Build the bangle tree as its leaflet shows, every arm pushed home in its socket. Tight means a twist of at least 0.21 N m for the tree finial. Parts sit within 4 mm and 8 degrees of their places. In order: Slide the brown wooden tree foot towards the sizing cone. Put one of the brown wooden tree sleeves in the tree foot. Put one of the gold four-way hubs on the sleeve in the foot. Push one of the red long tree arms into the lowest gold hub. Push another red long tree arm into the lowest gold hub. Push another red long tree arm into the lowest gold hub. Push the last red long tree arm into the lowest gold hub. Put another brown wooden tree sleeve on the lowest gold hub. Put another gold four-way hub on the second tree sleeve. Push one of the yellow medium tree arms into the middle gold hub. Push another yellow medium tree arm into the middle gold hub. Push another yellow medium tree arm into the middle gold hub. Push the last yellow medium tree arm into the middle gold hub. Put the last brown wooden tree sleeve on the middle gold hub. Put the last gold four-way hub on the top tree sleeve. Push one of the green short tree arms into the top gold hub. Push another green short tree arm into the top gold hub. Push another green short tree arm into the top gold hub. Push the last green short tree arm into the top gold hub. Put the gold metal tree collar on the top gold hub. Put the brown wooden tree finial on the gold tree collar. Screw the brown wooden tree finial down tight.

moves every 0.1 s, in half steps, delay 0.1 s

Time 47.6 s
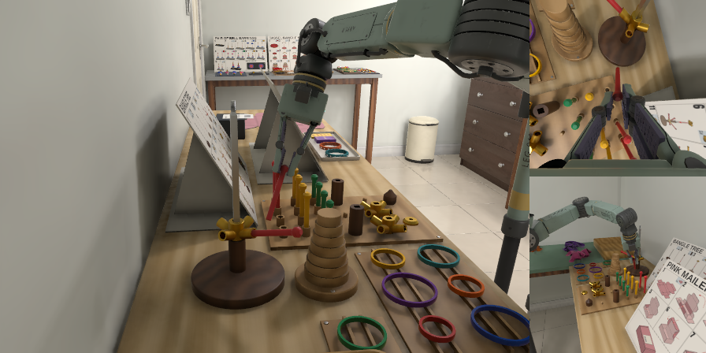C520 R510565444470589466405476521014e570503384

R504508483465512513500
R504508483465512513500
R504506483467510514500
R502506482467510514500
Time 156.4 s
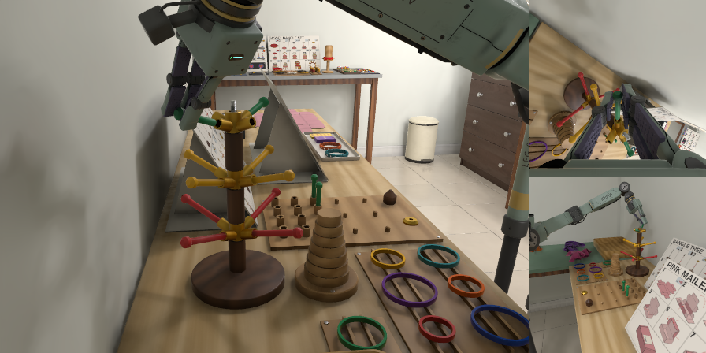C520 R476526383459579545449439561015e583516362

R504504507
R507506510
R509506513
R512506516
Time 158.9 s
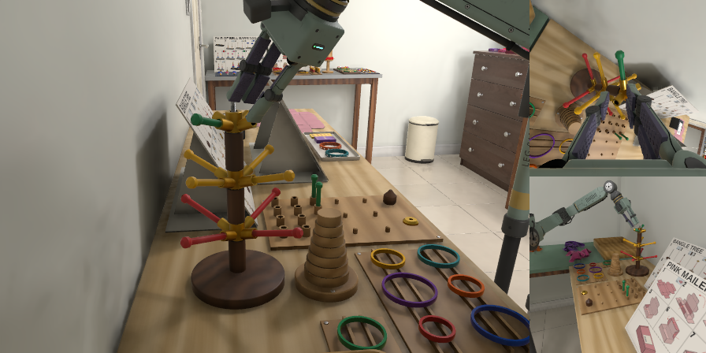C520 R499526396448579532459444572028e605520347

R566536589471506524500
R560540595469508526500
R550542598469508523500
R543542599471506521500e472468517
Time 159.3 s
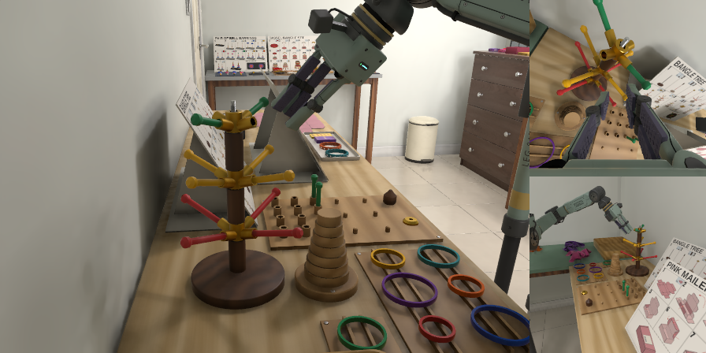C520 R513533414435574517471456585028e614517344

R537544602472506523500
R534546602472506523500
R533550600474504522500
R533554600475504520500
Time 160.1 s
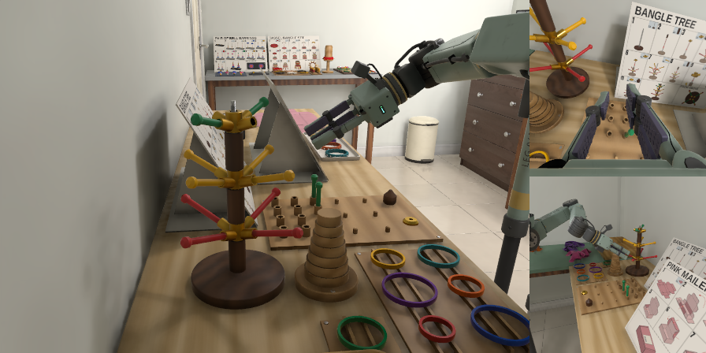C520 R528554454416554497486484598028e581506367

R538574582484502512500e404504650
R536578578485502511500e418516656
R534580572487502509500e435520654
R526572561490502507500e459512638
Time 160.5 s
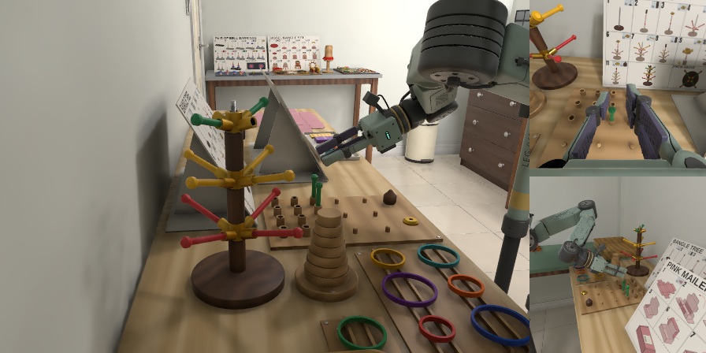C520 R535570471411544493489495599028e561508397

R508552539493502504500e479504590
R494530517e494504541
R491514502
R496506501
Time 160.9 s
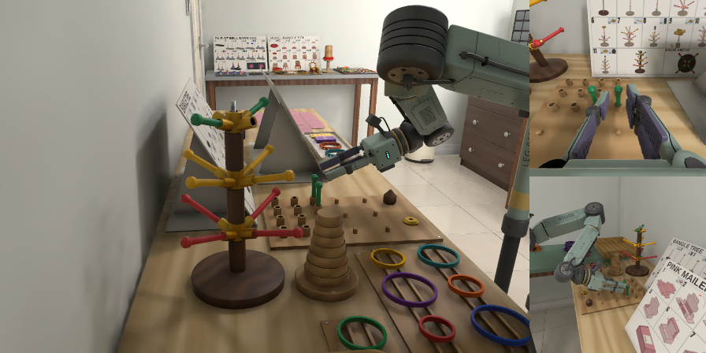C520 R538581480409540491490500600028e555510417

hold
hold
R485506498
R470512497
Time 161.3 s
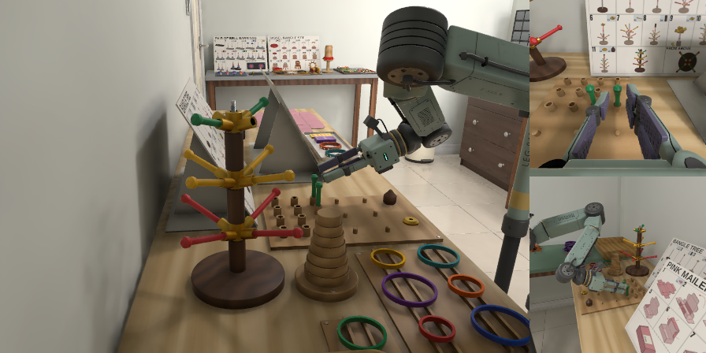C520 R537581480409541492491500600028e555510417

R466516496
R472514499499500499500
R483508499
hold
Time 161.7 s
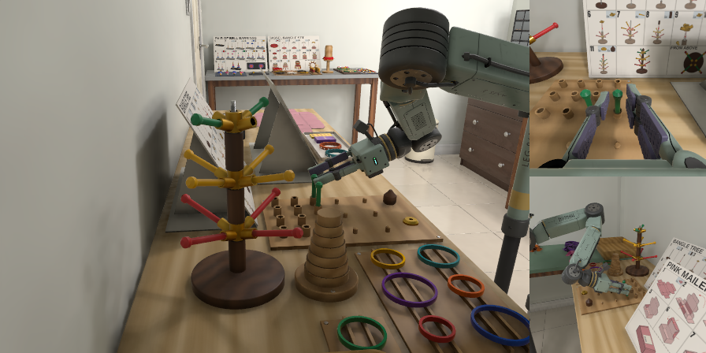C520 R531584480409541491490500600028e556511415

hold
R500500500501500499473
hold
R499500499500500500500
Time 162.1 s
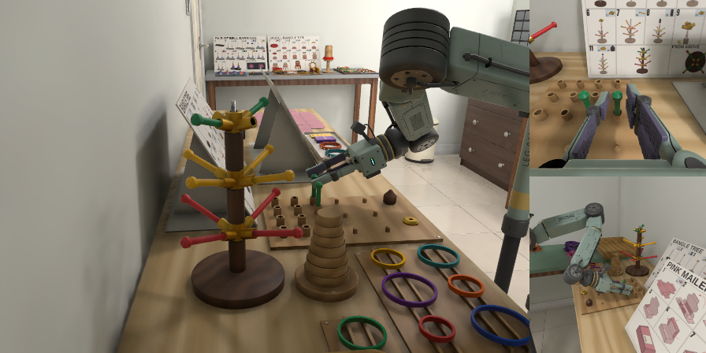C520 R530584480409541491490500600027e556511415

hold
R500500500
hold
hold
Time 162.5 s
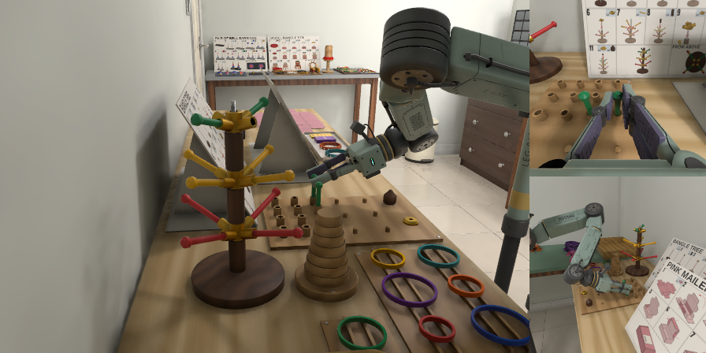C520 R530584479409541491490500600014e556511414

hold
R500480500
R499456499
R489434488497500494500
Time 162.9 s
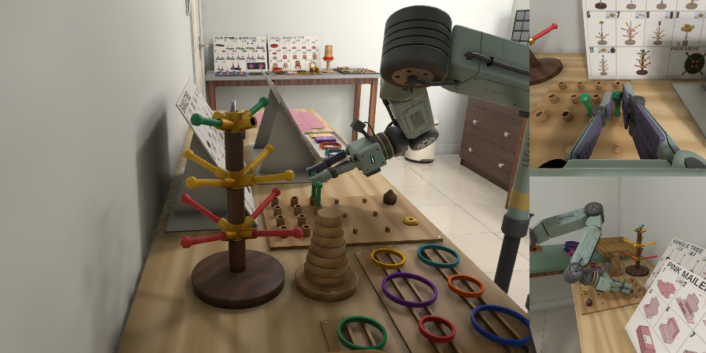C520 R530582479409541491490500600014e556510414

R476422476492500488500
R454426458485500481500e542458410
R437436444480500472500e537502390
R426444435479500468500e530534394
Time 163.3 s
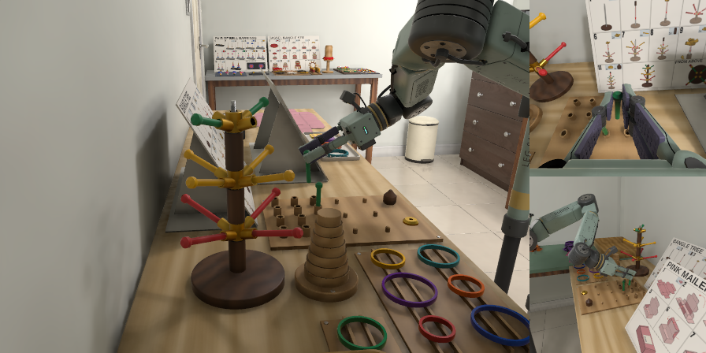C520 R523567473414550487491509599014e562500402

R424446432479500468500e529522422
R428448433477502469500e522516450
R426446432476502468500e517500471
R426446432476500468500e510488491
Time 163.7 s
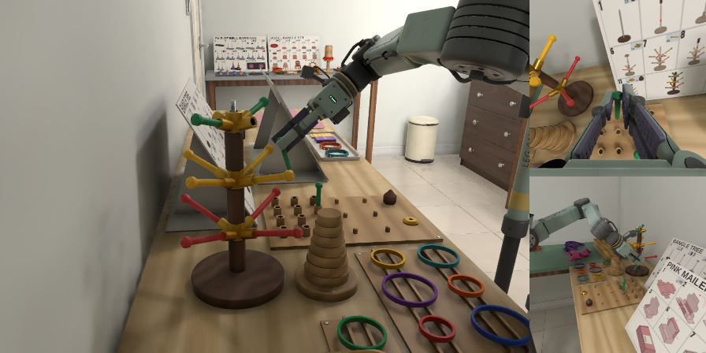C520 R508556460428566479495526596014e568504385

R428446433477500469500
R429446435477500469500
R428446433476502468500
R426446432476502468500
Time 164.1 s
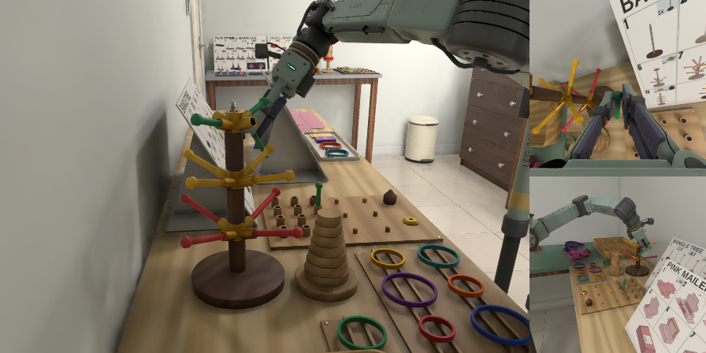C520 R495546447443576469502539592014e570501385

R429446435477500469500
R429446435474500469500
R428446436474502469500
R435450438477502472500
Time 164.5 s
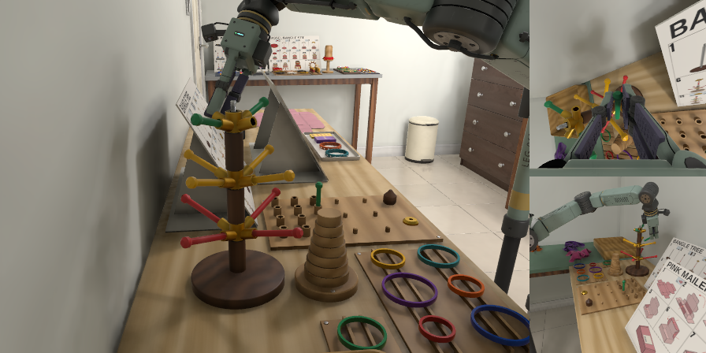C520 R478534432464582454515553583014e566496397

R443456441480500475500
R469472455484500485500
R490488471489502491500
R501498483
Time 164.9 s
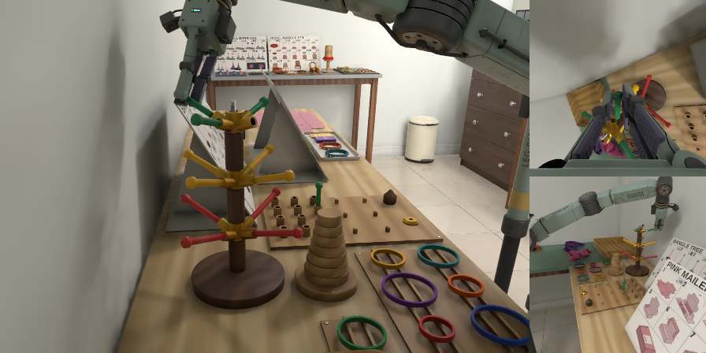C520 R469526421477581445524559577014e561497413

hold
hold
hold
R501500499497496500500
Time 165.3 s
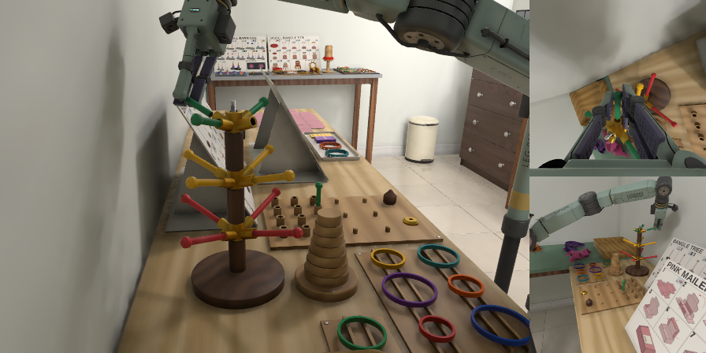C520 R469526420478580444526560576014e561497413

R506502495497492500500
R510506493
R513508491
R517506489
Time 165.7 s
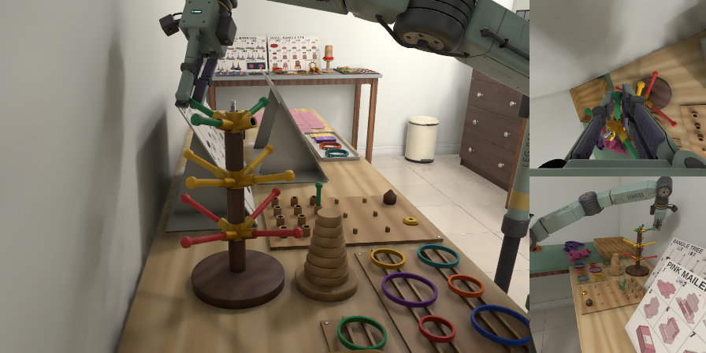C520 R471527419479579442523561576014e561497413

R519506488501500499500
R520508487
R518508487
R512506492
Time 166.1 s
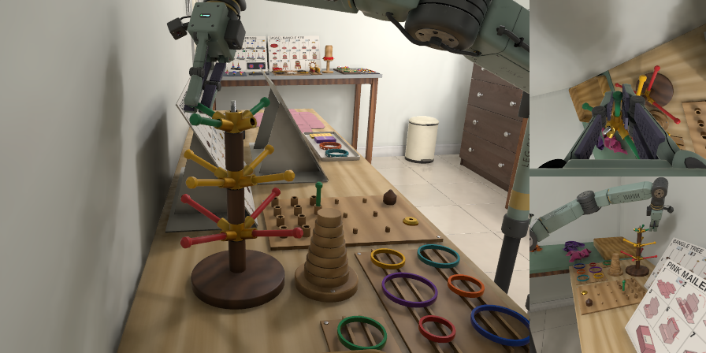C520 R474529416479579443523561576014e563496406

hold
hold
R501502499500500500500
hold
hold
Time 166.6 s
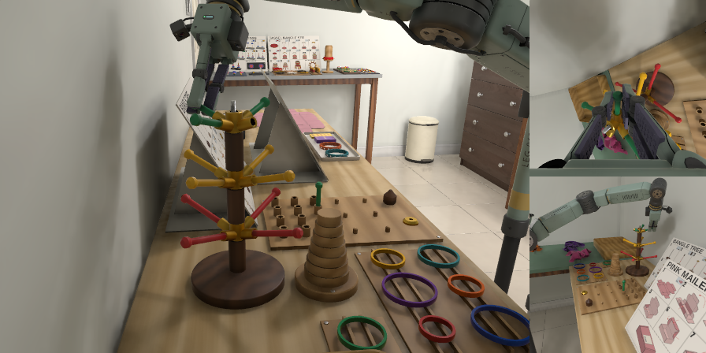C520 R475529416479579443524561576014e564496404

R501502499501500499514
hold
R501500499
hold
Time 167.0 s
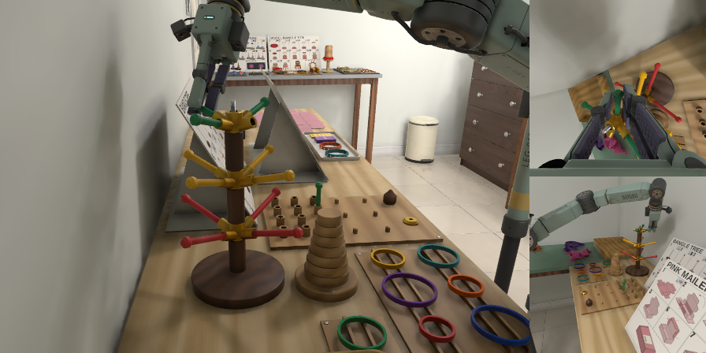C520 R475529415479580443524560576020e564496403

hold
hold
R504486510
R510476523
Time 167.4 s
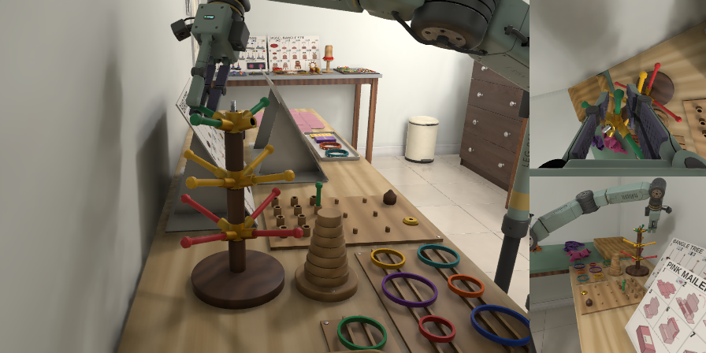C520 R475529416479580443524560576028e564495403

R526482544503500494500
R544506557509500489500
R557532565515500484500
R562552562519500482500
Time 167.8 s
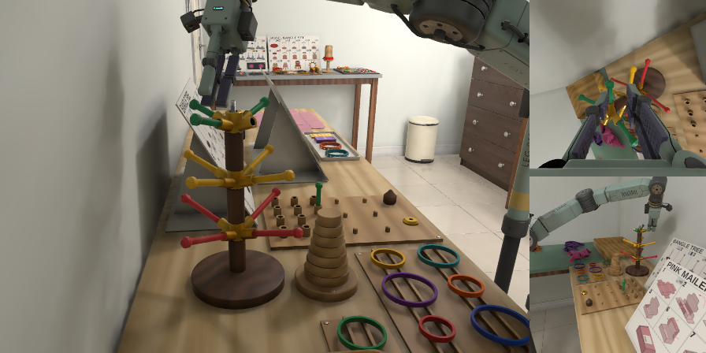C520 R481526423482582446526557578028e564494406

R565564559521500481500
R565566559519500480500
R565566562519500480500
R565566562521500481500
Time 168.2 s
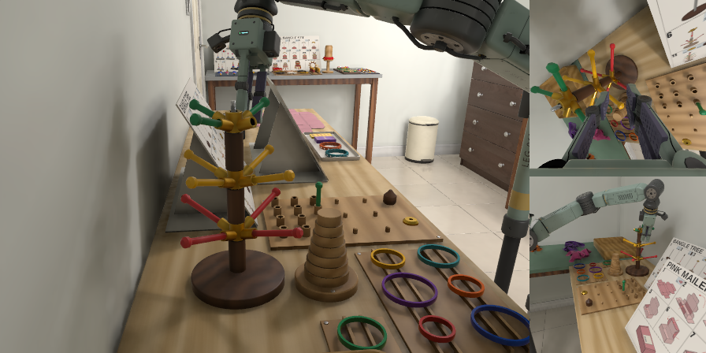C520 R494538436492590457533544584028e564498402

R567566561521500481500e496522484
R567566561521500478500e495522488
R565566562521500478500e493528490
R564566561521500481500e495520491
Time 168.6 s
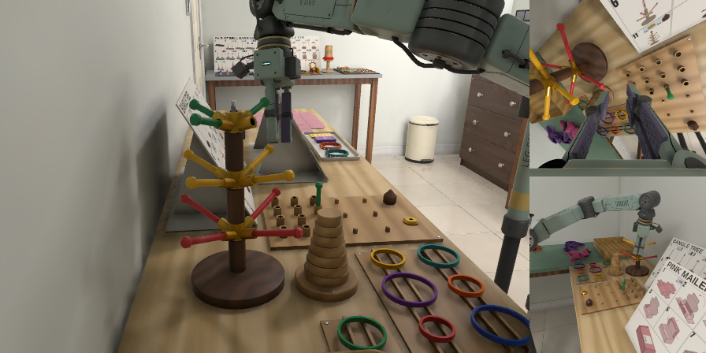C520 R507551449504595469538527588028e562503399

R565566559521500481500e496520493
R565564559521500481500
R559562555519500482500
R550558546516500485500
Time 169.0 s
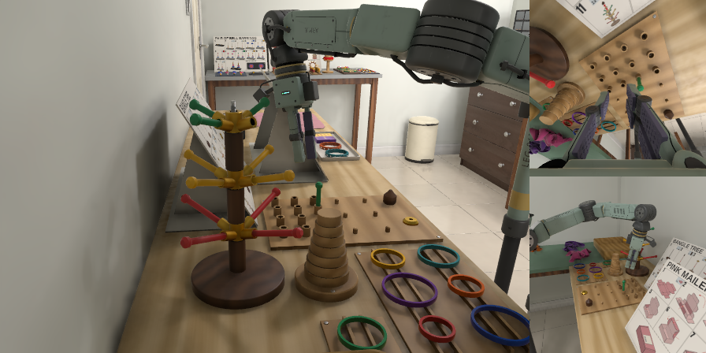C520 R519563459515597480541512591028e561508397

R533546527510500491500
R518530511506500495500
R506514500
R503506500
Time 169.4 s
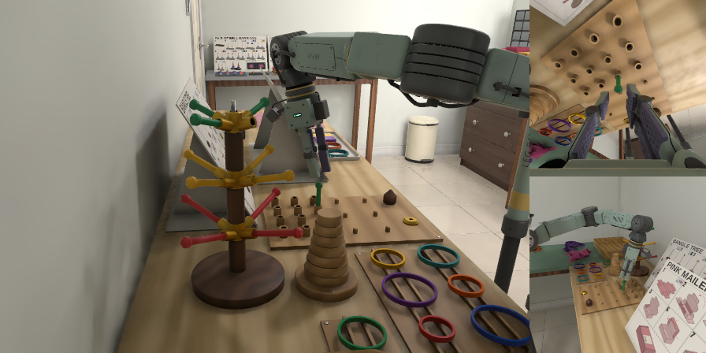C520 R528574467523597489542501591028e560514396

hold
hold
R504516499
R509532495
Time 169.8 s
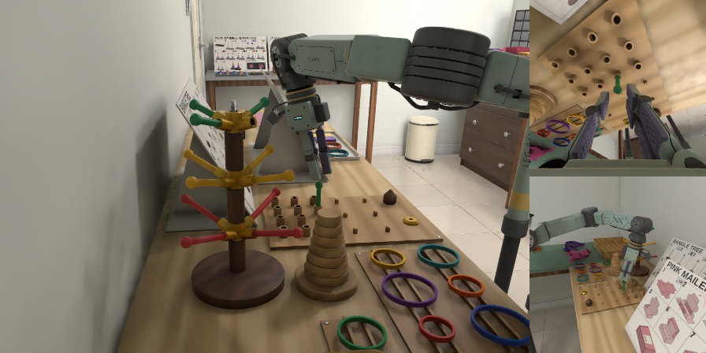C520 R528574467524597489541500591028e560515396

R510538493
R507530496
R504516499
hold
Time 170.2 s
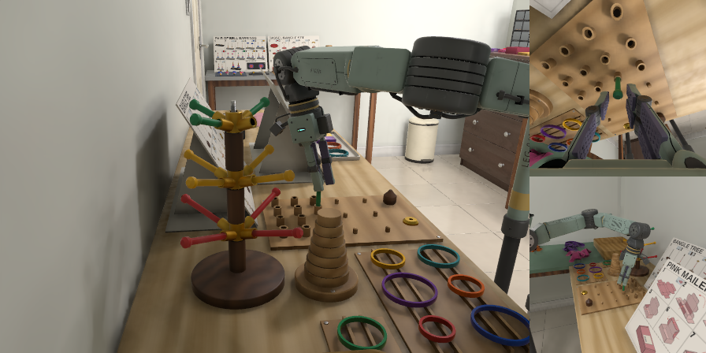C520 R530581466524597489541500591028e560518394

hold
R500500500500500500472
hold
hold
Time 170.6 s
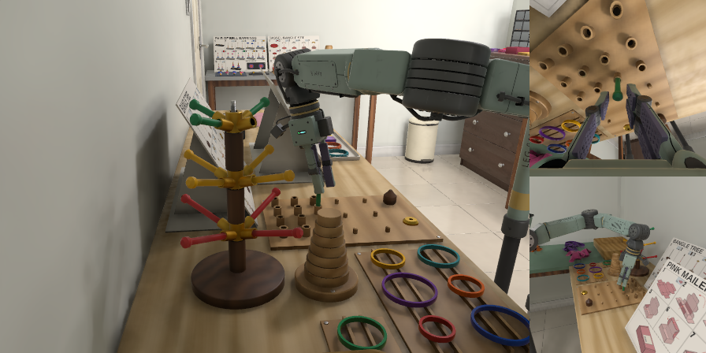C520 R530582466523597489541500591028e560518394

hold
hold
hold
hold
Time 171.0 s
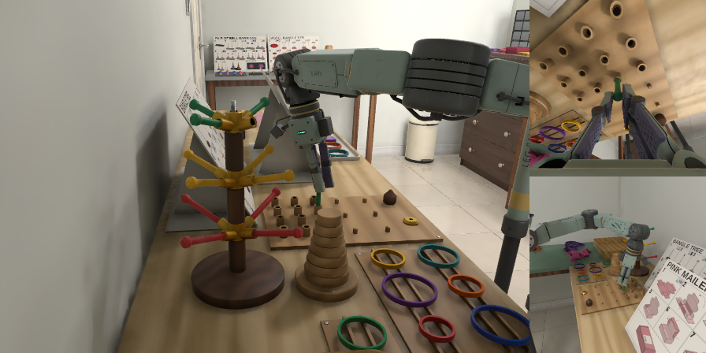C520 R530582466523597489541500591015e560518394

hold
R500480500
R500456497
R496432484504500504500
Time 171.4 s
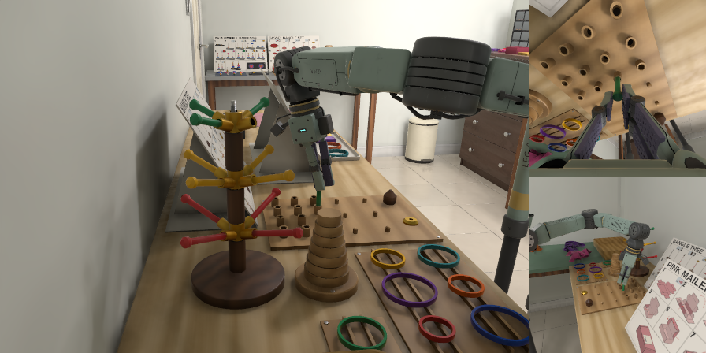C520 R530579466524597489541500591015e560518394

R493422466508498512500
R488428440516498520500
R485440419520498528500
R483452410524498529500
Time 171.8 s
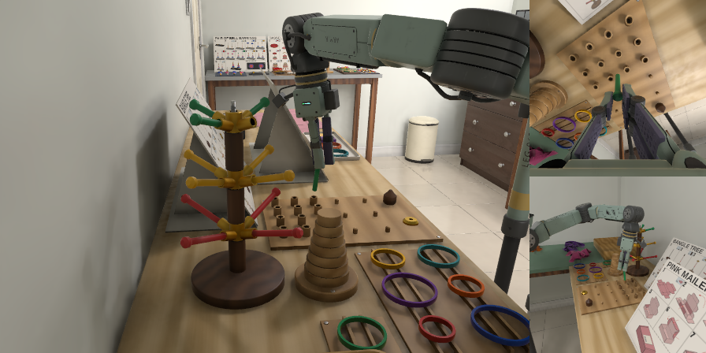C520 R528565458513599497541497591015e566510385

R481452409524498532500
R483454410524498532500
R483452410524498532500e593532409
R483452410524498529500e591544419
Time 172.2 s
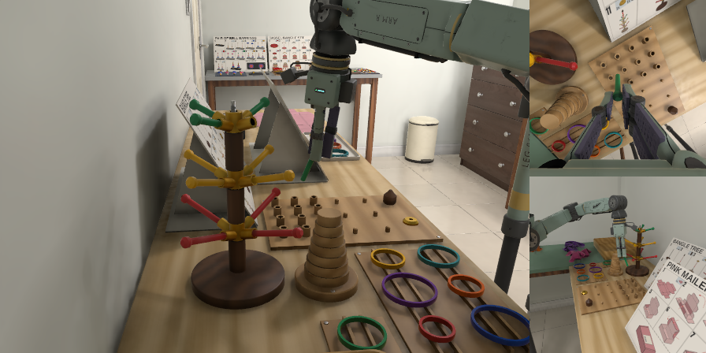C520 R525556441493599513541491591015e584511363

R483452410523498531500
R481452409524496532500
R483452410524496532500
R481452409524498532500
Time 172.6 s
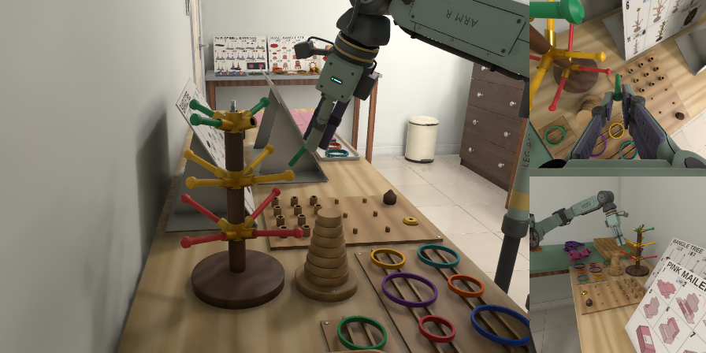C520 R521545420468590531542484589015e603520348

R481452409524498532500
R481450406524498532500
R483452410523498531500
R482456419523498531500
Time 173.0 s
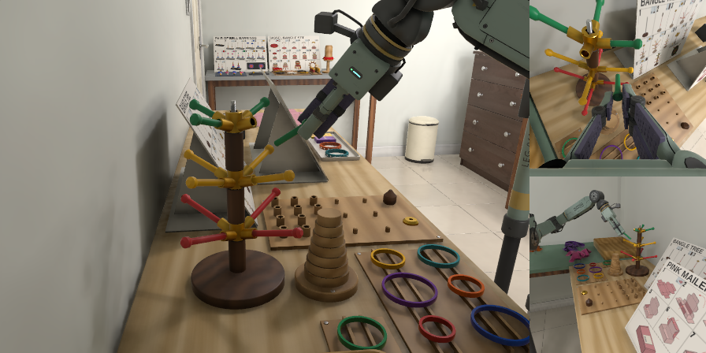C520 R517534401449574545545479587015e618533341

R482460427520496528500
R479476451515498519500
R480490481507498510500
R486500499
